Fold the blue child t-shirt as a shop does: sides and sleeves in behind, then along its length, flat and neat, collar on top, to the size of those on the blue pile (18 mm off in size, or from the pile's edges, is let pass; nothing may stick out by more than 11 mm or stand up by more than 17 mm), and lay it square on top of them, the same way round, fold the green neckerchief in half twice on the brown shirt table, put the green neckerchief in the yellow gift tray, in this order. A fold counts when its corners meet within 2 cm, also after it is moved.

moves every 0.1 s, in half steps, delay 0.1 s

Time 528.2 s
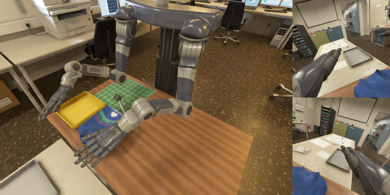C542 R404634364521586453442473423030t556604574i527644596m505653602r482645597l460625583e454641454 L454634325450586507558527576030t556396574i527357597m504346602r482355597l460377585e548639382

R519502511488504486500 L505502519510496514500
R517504511488504484500 L507504519512496514500
R517504511488504484500 L507506519512496516500
R519506509486504484500 L505508519511496518500
R517508509484504483500 L505508519513496520500
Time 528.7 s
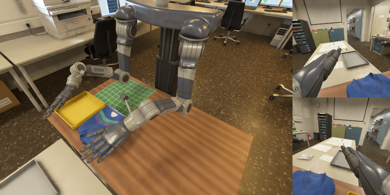C542 R408635366529578445436473428030t556604574i527644596m505653602r482645597l460625583e458643459 L455635329439578513552527581030t556396574i527357597m504346602r482355597l460377585e550642389

R517510507484504483500 L505508517513494520500
R519510507482504483500 L503510519513494520500
R519510507482504483500 L503512519513496520500
R519512507482504483500 L503512519513496522500
R519514505480504483500 L503514519513494522500
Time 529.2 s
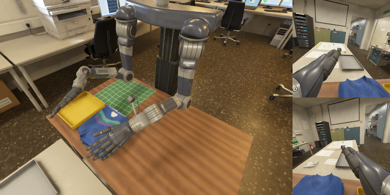C542 R414637368539561431428473436030t556604574i527644596m505653602r482645597l460625583e466646468 L455637335423561518542527587030t556396574i527357597m504346602r482355597l460377585e553646403

R519514505480504483500 L503516519511494522500
R520514503480504483500 L501514518511496522500
R520514503480504483500 L501514518510496524500
R518516503482504485500 L501516516509496522500
R518516503482504487500 L499516516509494522500
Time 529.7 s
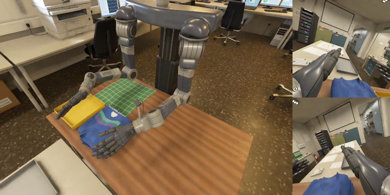C542 R418640368544543421422474443030t556604574i527644596m505653602r482645597l460625583e470646475 L454640339412543520533526591030t556396574i527357597m504346602r482355597l461377585e555646412

R518514501482504487500 L497514518509494522500
R518514501484504487500 L497514518507496519500
R518512499483504489500 L497512516505498517500
R518514499485504490500 L497512516505498517500
R516512499487502492500 L497512516505496517500
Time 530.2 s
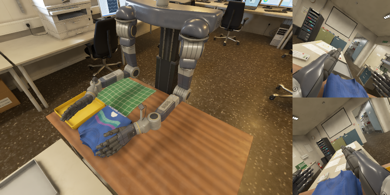C542 R423644368545522413417475450030t556604574i527644596m505653602r482645597l460625583e474646483 L453644344404523518524525594030t556396574i527357597m504346602r482355597l461377585e556646420

R514510498487502492500 L498512514504496515500
R514508498489502492500 L496510512502498511500
R514510498493502495500 L494508509503498509500
R513508496494502497500 L494506511
R511506496 L494506509501500504500
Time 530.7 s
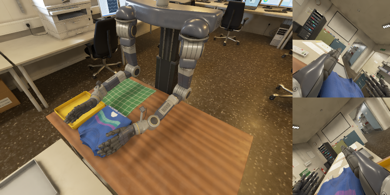C542 R427647367544512411414476454030t556604574i527644596m505653602r482645597l460625583e474646485 L452647346402512516519524595030t556396574i527357597m504346602r482355597l460377585e557646422

R511504496 L494504509
R511504494 L494504509
R509504493 L494502509
R509502495 L495502507
R509502495 L493502507
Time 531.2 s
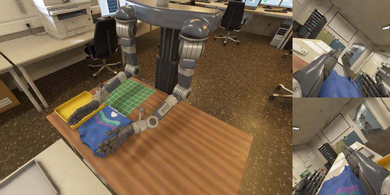C542 R429648365544511411414476455030t556604574i527644596m505653602r482645597l460625583e474646485 L450648349402510516518524595030t556396574i527357597m504346602r482355597l460377585e557646422

R509502495500498500500 L493502507
R509502495 L495500507
R509502497 L495502507500502500500
R509504497 L495502507
R509504497 L497504506
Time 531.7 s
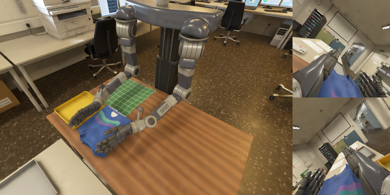C542 R431649364544511411414476454030t556604574i527644596m505653602r482645597l460625583e474646485 L448649350402510517519524595030t556396574i527357597m504346602r482355597l460377585e557646421

R507504497 L497504506
R507504497 L495504505
R507502497 L495504505
R504502499 L497504506
R504504499 L497504506
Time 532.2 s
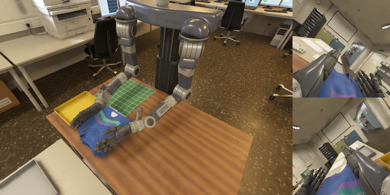C542 R433650362545511411414476454030t556604574i527644596m505653602r482645597l460624583e473646484 L446651351402510517519524595030t556396574i527357597m504346602r482355597l460377585e557646420

R506504499498498500500 L495504507
R507504497 L495504507
R505502497 L497502506
R507500497 L497502506500502500500
R507502497 L495502507
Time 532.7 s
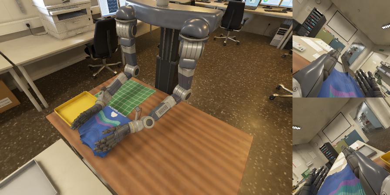C542 R434652361545510411415476454030t556604574i527644596m505653602r482645597l460625583e473646484 L445652353402510517519524595030t556396574i527357597m504346602r482355597l461377585e557646419

R507502497 L495502507
R507500497500498500500 L497502508
R506500499 L497500506
R504500501 L497500504
hold
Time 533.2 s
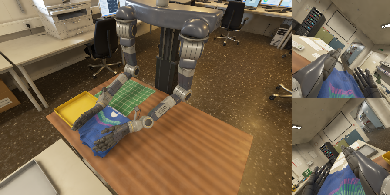C542 R436652361546510412415476453030t556604574i527644596m505653602r482645597l460625583e473646484 L444652354402510518520524595030t556396574i527357597m504346602r482355597l461377585e557646419

R502500500
hold
hold
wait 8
R502500502502500502500 L502500502498502500500
R502502500503500505500 L502502502496500497500
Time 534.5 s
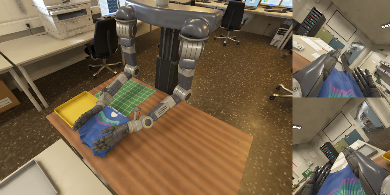C542 R436652360546511412415476453030t556604574i527644596m505653602r482645597l460625583e473646484 L443653354402511518521524595030t556396574i527357597m504346602r482355597l461377585e557646419

R502504500503500507500 L500502502495500495500
R504504499505500509500 L497504504493500493500
R504506499506502511500 L497506504491498491500
R506508499508502513500 L497508506490498488500
R506508499510500516500 L497510506488500486500
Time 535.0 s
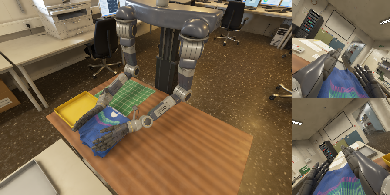C542 R436655360544520412417471452030t556604574i527644596m505653602r482645597l460625583e473646484 L443655354403520516522529593030t556396574i527357597m504346602r482355597l461377585e557646419

R507510497511500518500 L497510506486500486500
R505512497511502518500 L497510504486498486500
R504512499511502518500 L497512506484498483500
R504512501511502518500 L497512504484500483500
R504512499511500518500 L500512502486500486500
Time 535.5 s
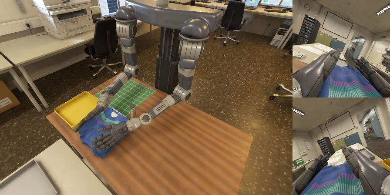C542 R437658359539535415422463450030t556604574i527644596m505653602r482645597l460625583e473646484 L442659355407535512526537589030t556396574i527357597m504346602r482355597l461377585e557646419

R502512498511500518500 L500510502486498486500
R502512498509500518500 L499510504486498486500
R502512500510502516500 L499510504486500486500
R502510500510502516500 L500510502488500488500
R502508500508500513500 L500506502489498490500
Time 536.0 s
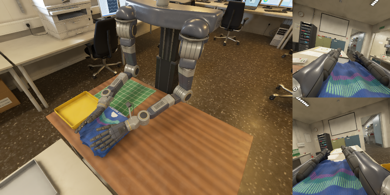C542 R437663359531550419429456446030t556604574i527644596m505653602r482645597l460625583e473646484 L442663355414550506532544584030t556396574i527357597m504346602r482355597l461377585e557646418

R500506500505500509500 L500504502493498493500
R500504500503500507500 L499500504494500497500
R500504500503500505500 L497494506
Ll496502503
L491484507495498505500l495503504
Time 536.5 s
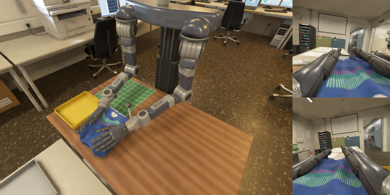C542 R437664359528555421432454444030t556604574i527644596m505653602r482645597l460625583e473646484 L443666354417556505535544583030t556396574i527357597m504346602r482355597l464374582e557646418

Ll494504505
Ll494504503
Ll493504503
Ll493505504
Ll495506506
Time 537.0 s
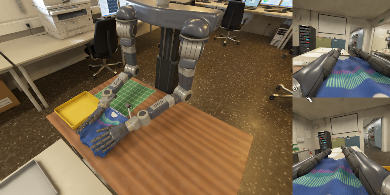C542 R437664359528555421431454444030t556604574i527644596m505653602r482645597l460625583e473646484 L443666354418557504536546581030t556396574i527357597m504346602r482355597l460375582e557646418

Ll495506506
Ll496506506
Ll497506506
hold
Ll500505505
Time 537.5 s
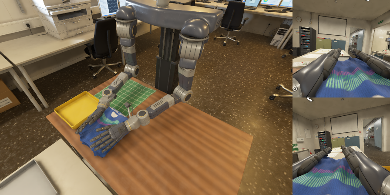C542 R437664359528555421431454444030t556604574i527644596m505653602r482645597l460625583e473646484 L442665354417556502534547581030t556396574i527357597m504346602r482355597l457378585e557646418

Ll501504504
Ll501503503
Ll502502503
Ll502501502
Ll502500501
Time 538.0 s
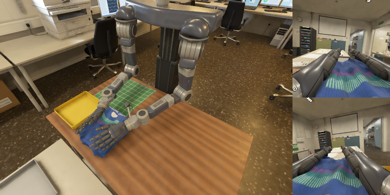C542 R437664359528555421431454444030t556604574i527644596m505653602r482645597l460625583e473646484 L442664355416555503533547582030t556396574i527357597m504346602r482355597l459380588e557646418

hold
Ll501500500
Ll500500499
Ll500499499
Ll500499499
Ll500499499
hold
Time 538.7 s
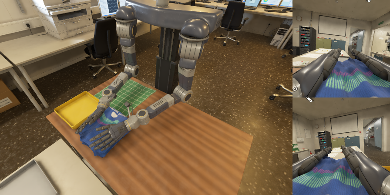C542 R437664359528555421431454444030t556604574i527644596m505653602r482645597l460625583e473646484 L442665355416555503534547582030t556396574i527357597m504346602r482355597l461378586e557646418

hold
R500496502 L502494500
R497494504 L502492498
R495490505 L505486497l499500499
R493488507 L507480495
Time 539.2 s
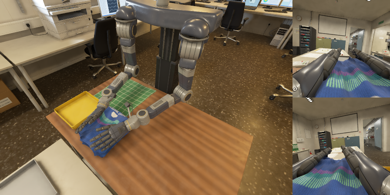C542 R436663360528555421431454444030t556604574i527644596m505653602r482645597l460625583e473646485 L442664354417555503534546582030t556396574i527357597m504346602r482355597l460378585e557646418

R493486509 L511478494
R490484511 L513480492
R490482513 L513480492l500500501
R490482513 L513482492
R488480512502500502500 L514480490500500498500
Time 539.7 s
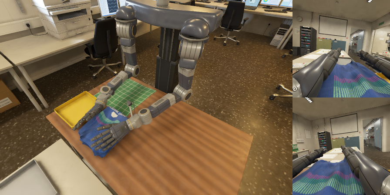C542 R433659362528554421431454444030t556604574i527644596m505653602r482645597l460625583e474646485 L445659352416554503533547582030t556396574i527357597m504346602r482355597l460377585e557646420

R486480512504500503500 L514480488501502496500
R484478514508500503500 L516478486499502492500
R481476515512498504500 L519476485498502488500
R479474517514498504500 L521474483498502486500
R477474517515498506500 L523474483499504484500
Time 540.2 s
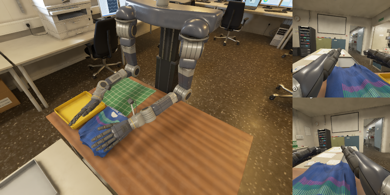C542 R428653366527562426433456440030t556604574i527644596m505653602r482645597l460625583e473646484 L450654348422562504539544581030t556396574i527357597m504346602r482355597l460378586e557646419

R477474517519496509500 L521474483497504481500
R477472519519496509500 L521472483495504479500
R479472519519496509500 L521472483495504479500
R479474517519496509500 L521472483495504479500
R482476513519496509500 L519474485497504479500
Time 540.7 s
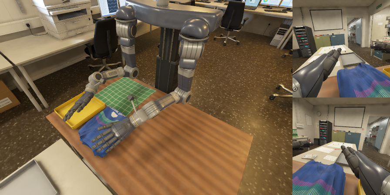C542 R422647371523576439439462430030t556604574i527644596m505653602r482645597l460625583e471646477 L456647343435576505550538578030t556396574i527357597m504346602r482355597l460378586e555646412

R484476512519498509500 L516476488497506481500
R484476512517496509500 L514476490495506483500e497498453
R484476512515496508500 L512476490495504483500e498496449
R484476510517496511500 L512476490495504481500e492492448
R485476508517496511500 L510476489495506479500
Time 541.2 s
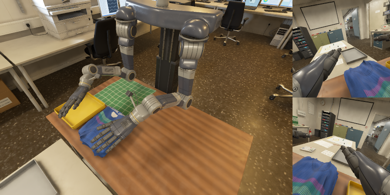C542 R417641374518586453444469423030t556604574i527644596m505653602r482645597l460625583e465646468 L460641339450586504559531575030t556396574i527357597m504346602r482355597l460378586e554645399

R485476508519494511500 L510476489495506479500
R485474508519494511500 L510476489493506481500
R485474506519494511500 L510476489493508481500
R487476506519494511500e479484456 L510476489493508479500
R487478506519494511500 L508476489493506481500
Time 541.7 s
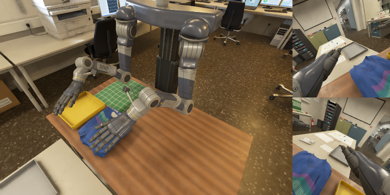C542 R412635376510595469451478416030t556604574i527644596m505653602r482645597l460625583e459643457 L464635336468595502569522569030t556396574i527357597m504346602r482355597l460378586e551641385

R487478504516494513500 L508478489493506481500
R487478506514494512500 L507480491493508483500
R489480506515494510500 L505480493493508483500
R489484504515494510500 L505482493494506485500
R491486503513494510500 L505484493494504487500
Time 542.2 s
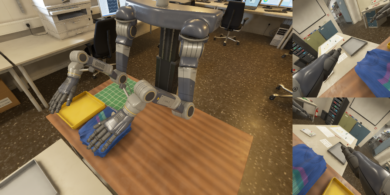C542 R408630378501599484458486410030t556604574i527644596m505653602r482645597l460625583e453638449 L466630333484599497576514564030t556396574i527357597m504346602r482355597l460378586e548635374

R493486503509496507500 L505486495494504489500
R493488503507496507500 L505490497495504491500
R495492503 L502492498497504493500
R498494502504498503500 L502494500
hold
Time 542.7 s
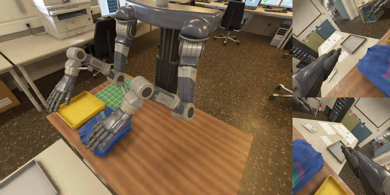C542 R406628378496599490462489408030t556604574i527644596m505653602r482645597l460625583e450636446 L467628331491599494579511561030t556396574i527357597m504346602r482355597l460378586e546632369

hold
L502500502498500500500
hold
L502498502500500500500
hold
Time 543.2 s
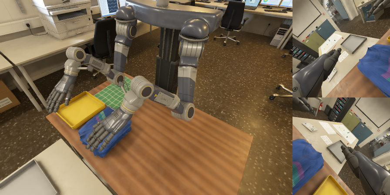C542 R406628378496599491462490408030t556604574i527644596m505653602r482645597l460625583e450636446 L467628331491599494579511561030t556396574i527357597m504346602r482355597l460378586e546632370

L500500502
L500504510498500502500
L501510522495498503500
L498518536494496509500
L496528548492496511500
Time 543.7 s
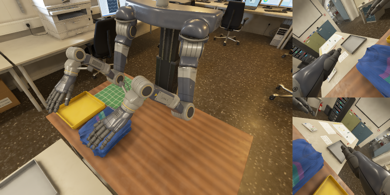C542 R406628378496599491462490408030t556604574i527644596m505653602r482645597l460625583e450636446 L466630335488599491578515561030t556396574i527357597m504346602r482355597l460378586e548635375

L497534558490496513500
L498538564488494514500
L498542566487494516500
L496542564488494514500
L497540556490494513500
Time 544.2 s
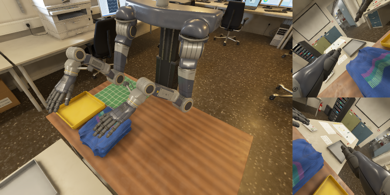C542 R406628378496599491462490408030t556604574i527644596m505653602r482645597l460625583e450636446 L465641351476595479571532563030t556396574i527357597m504346602r482355597l460378586e554646403

L496538548490496511500
L498538538493496509500
L499536532493498507500
L499536530493498505500
L499536530495498505500
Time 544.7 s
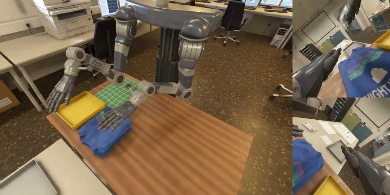C542 R406628378496599491462490408030t556604574i527644596m505653602r482645597l460625583e450636446 L463651361470591471566542562030t556396574i527357597m504346602r482355597l460378586e560645428

L500536528495498507500
L500536524495498505500
L501534520495498505500e503484547
L501532516497498504500
L500528514498498502500
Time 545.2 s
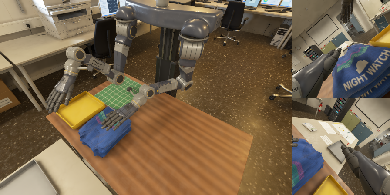C542 R406628378496599490462490408030t556604574i527644596m505653602r482645597l460625583e450636446 L463660367466588467563548561030t556396574i527357597m504346602r482355597l460378586e562641442

L501524508
L501524506500500502500
L502522502
L502520500
L502520500
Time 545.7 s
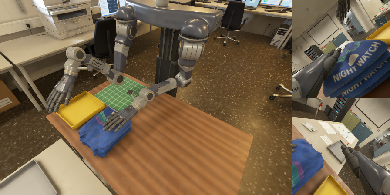C542 R406628378496599490462490408030t556604574i527644596m505653602r482645597l460625583e450636446 L462667368465587466562549561030t556396574i527357597m504346602r482355597l460378586e562639445

L502520500
L502516500
L502514502
L502514502
L502512500
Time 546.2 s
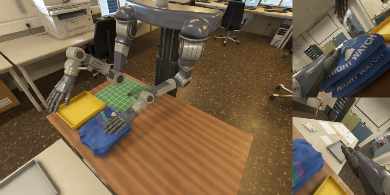C542 R406628378496599490462490408030t556604574i527644596m505653602r482645597l460625583e450636446 L462672368465587466562549561030t556396574i527357597m504346602r482355597l460378586e561639446

L502510500
L502508500
L502506500
L502506500
hold
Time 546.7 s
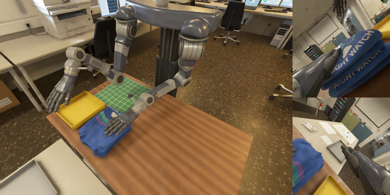C542 R406628378496599490462490408030t556604574i527644596m505653602r482645597l460625583e450636446 L462674368465587466562549561030t556396574i527357597m504346602r482355597l460377586e561639446

L502504502
L502504502
L500504500
hold
Lt500500501l500500499
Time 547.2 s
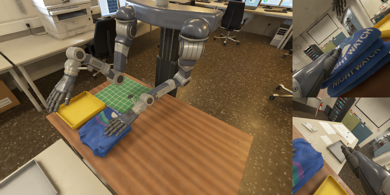C542 R406628378496599490462490408030t556604574i527644596m505653602r482645597l460625583e450636446 L462675368465587466562549561030t556396574i527357597m504346602r482355597l460377586e560639447

hold
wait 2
Lt501500500
Ll500500501
Lt501500500
hold
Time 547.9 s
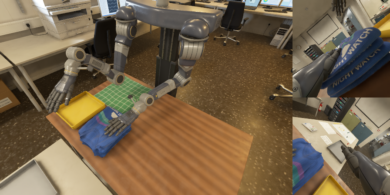C542 R406628378496599490462490408030t556604574i527644596m505653602r482645597l460625583e450636446 L462675368465587466562549561030t557396574i527357597m504346602r482355597l460377585e560639447

Lr500500501
hold
Lr500500501
Lt498499500
hold
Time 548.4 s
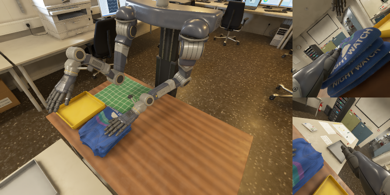C542 R406628378496599490462490408030t556604574i527644596m505653602r482645597l460625583e450636446 L462675368465587466562549561030t557396574i527357597m504346602r482355597l460377585e560639447

hold
Lt500500501
hold
Lt498500500r500500499
hold
Lt499500500
Lt501500500r500500499
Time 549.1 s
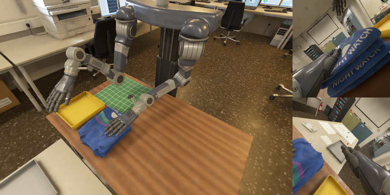C542 R406628378496599490462490408030t556604574i527644596m505653602r482645597l460625583e450636446 L462675368465587466562549561030t555396574i527357597m504346602r483357600l460377585e560639447

Lr500500498
Lr500500498
L502498502i499500499r500499497
L502496502r500499496
L502492500i500499500r499498495
L502488500i501500500r499495490
